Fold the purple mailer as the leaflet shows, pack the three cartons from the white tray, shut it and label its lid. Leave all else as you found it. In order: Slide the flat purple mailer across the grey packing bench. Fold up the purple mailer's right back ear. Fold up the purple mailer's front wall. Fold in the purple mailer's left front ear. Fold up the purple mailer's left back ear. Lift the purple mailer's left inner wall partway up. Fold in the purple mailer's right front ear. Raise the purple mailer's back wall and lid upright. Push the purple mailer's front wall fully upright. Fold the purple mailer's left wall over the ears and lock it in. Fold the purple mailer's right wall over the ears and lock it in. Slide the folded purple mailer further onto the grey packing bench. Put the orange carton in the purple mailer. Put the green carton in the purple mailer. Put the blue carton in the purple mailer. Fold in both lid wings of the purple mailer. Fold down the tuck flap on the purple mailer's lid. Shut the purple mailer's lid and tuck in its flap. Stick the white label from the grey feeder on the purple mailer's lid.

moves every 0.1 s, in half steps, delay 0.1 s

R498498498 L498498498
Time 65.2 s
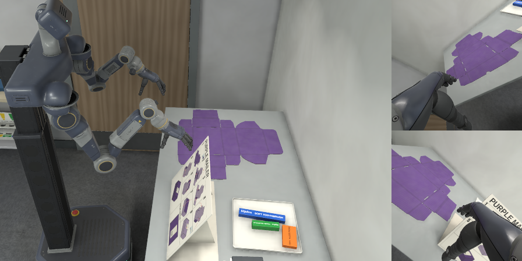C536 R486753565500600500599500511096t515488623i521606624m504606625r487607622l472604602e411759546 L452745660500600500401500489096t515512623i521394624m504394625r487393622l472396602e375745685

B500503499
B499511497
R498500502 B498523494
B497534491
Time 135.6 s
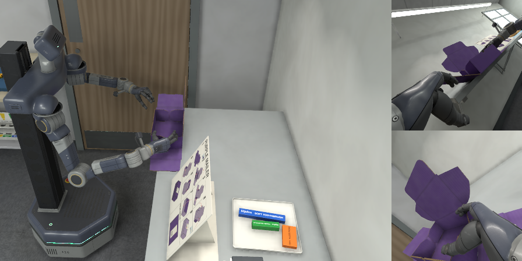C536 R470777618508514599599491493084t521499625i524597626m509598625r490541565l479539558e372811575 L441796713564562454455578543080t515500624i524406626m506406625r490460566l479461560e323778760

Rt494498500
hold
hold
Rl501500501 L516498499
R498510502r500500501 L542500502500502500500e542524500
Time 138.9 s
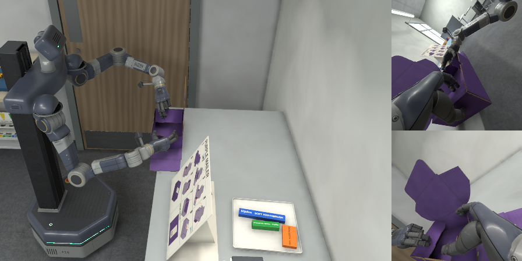C536 R470777618509514599599491493085t521498625i524597626m509598625r490540563l479539557e371811575 L466782668529593479499522598049t515485624i523420625m506423625r491460563l479461557e395741754

Rr500500501l500500501 L497506492526504498500t500492499i500503500m500502500l500499498e519452474
L498510496522502498500t500492499r499499498
R500510500 L498514498520500498500t500490499i500503500m500503500
Rr500500501 L498516498518500498500t500489499i500504500m500503500
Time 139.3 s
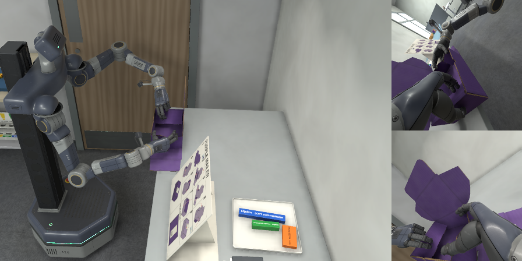C536 R470777618508514599599491493086t521497625i524597626m509598625r491540564l479539558e372811575 L466783668530595497500503600044t515483624i523422625m506425625r490459560l479460555e398730749

L498514500518500500500t501489499i500504500m500504500r500499500
Rl500500501 L498512500516500501500t501488498i500504500m500504499
L498512500516500503500t502487498i500505500m500505499
L498510500516500503500t502487498i500505500m500506499
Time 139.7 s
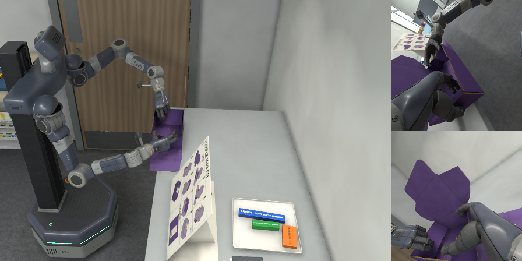C536 R470777618508514599599491493086t521497625i524597626m509598625r491540565l478539558e372811575 L466786670530595510500490599035t514478624i523426625m506429624r490459560l479460555e400725745

L498510498514500503500t502486498i500506499m500506499
L498510500514500503500t502485497i500506499m500506499
L498506500510500503500t502484496i500506499m500506499
L498504500t502484496i500506499m500506498
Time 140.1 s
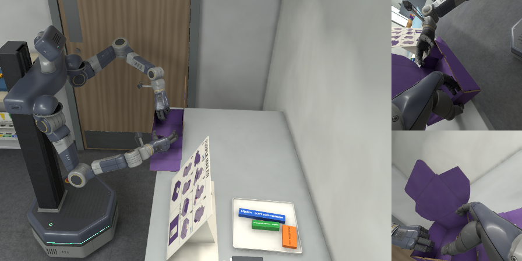C536 R470777618508514599599491493086t521497625i524597626m509598625r491540565l478539559e372811575 L466787671528594521500479598025t514472623i523432624m506434624r490458560l479460555e403721741

L498504500t502483496i500506499m500506498r500500499l500500499
L498504502t502482495i499506499m500507498
L498504502t503481494i499508498m500509497
L498504504t503480494i499509498m499510497
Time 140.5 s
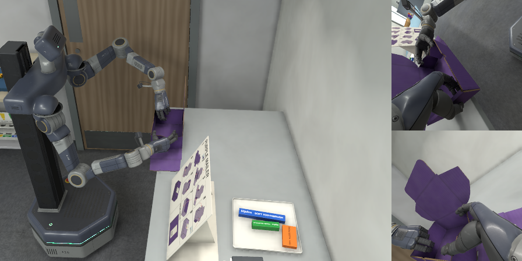C536 R470777618508514599599491493086t521497625i524597626m509598625r491540565l478539559e372811575 L466787671528594521500478598022t515470623i523433625m506434624r490459559l478460554e403721741

Lt503479493m499511496r500499499
Lt503478493i499510498m499512496l500499499
hold
Lt503477492i499512497m500513495r500500499
Lt504475491
Li499513496m500514494l501500499
Lt504473490m499515494r500499499
hold
Lt504472488i498514495m499516493
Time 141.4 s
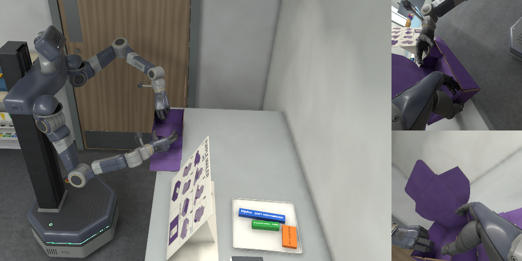C536 R470777618508514599599491493086t521497625i524597626m509598625r491540565l478539559e372811575 L466787671528594520500479598021t515470624i524433625m506434625r490457557l479459552e403721741

L498504504498500502500t504471487r499500499l500500499
L500502504494500501500
L500502504490500501500
L498500504488500499500
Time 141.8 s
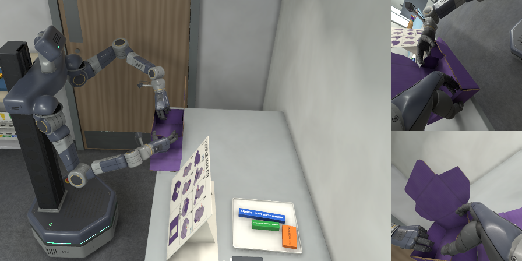C536 R470777618508514599599491493086t521497625i524597626m509598625r491540565l478539559e372811575 L466787672528594517501482598019t515468623i523434625m506435625r490457556l478459551e402722742

L498500504488500499500t504473489
L500498502488500501500t504479492i499512496m500514494r500499499l500499500
L500498502492500501500t504482494i499511497m500513495
Lt503484495i499509498m500511496
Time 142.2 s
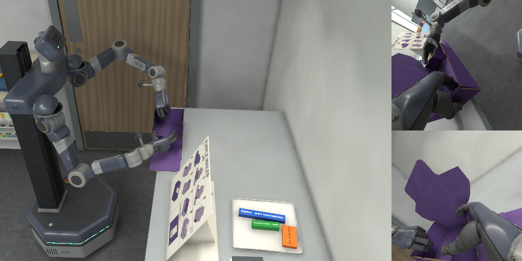C536 R470777618508514599599491493086t521497625i524597626m509598625r491540565l478539559e372811575 L466786672528596508501491600017t515467623i523434624m506435624r490457556l478458551e400726746

hold
L498500500m499511495
Lt503481494i499511497m499513495
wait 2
Lt502488496i499507498m500508496
Lt501497499i500502499m500502499
Lt500501500i500499500m500499500
Lt500502500i500498500m500497500
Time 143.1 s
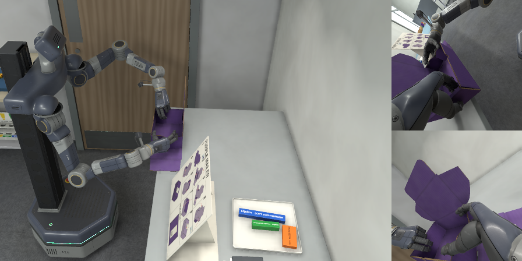C536 R470777618508514599599491493086t521497625i524597626m509598625r491540565l478539559e372811575 L466786672528596508501491600019t514468623i524433625m506435625r490457556l478458551e400727747

Lt500503500i500497500m500496500
Lt500507500i500495500m500495500r500501501l500500501
Lt501507500i500494500m500495500r500502503l501502503
Lt501506501i500495500m500496500r500502507l501503504
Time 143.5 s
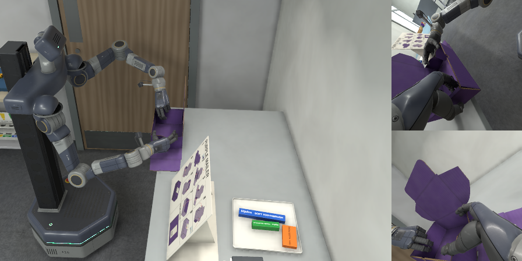C536 R470777618508514599599491493086t521497625i524597626m509598625r491540565l478539559e372811575 L466786672528596508501491600029t514473623i524428625m506430625r490457556l478458551e400727747

Li500496500m501497500r500500505l500501504
Lt500502501r500500503l500500502
Lr500500502l500500502
Lt500501500r500500502
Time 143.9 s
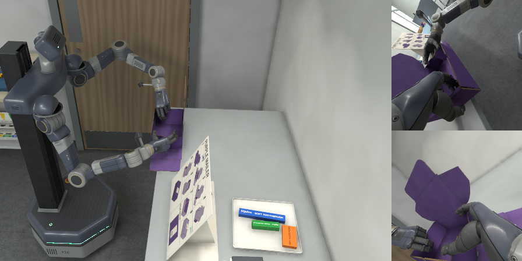C536 R470777618508514599599491493086t521497625i524597626m509598625r491540565l478539559e372811575 L466786672528596508501491600038t515478624i524423625m506426625r490458562l478460556e400727747

Li500501501m500501501r500500502l500500502
Lr500500502l501500502
L500500498t500502500i500500501m500499500
L499498492498500498500m500499500r500501501
L497496486494500495500t500503500i500498499m500497500r500501501l500501501
L498494484494500495500m500498500
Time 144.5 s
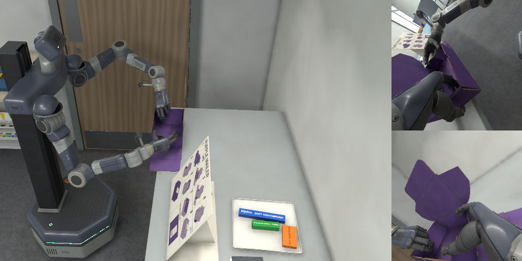C536 R470777618508514599599491493086t521497625i524597626m509598625r491540565l478539559e372811575 L466786671529596507501492600041t515480624i524423626m507426625r490459565l479460559e400727747

L499496486t500498500i500504499m500502499
L499502492506500501500t501492499i500507500m500505499r500500499l501500499
L500506500514500501500t501489499m500506499r500500498l501499498
L500506502516500501500t501488498r500500497
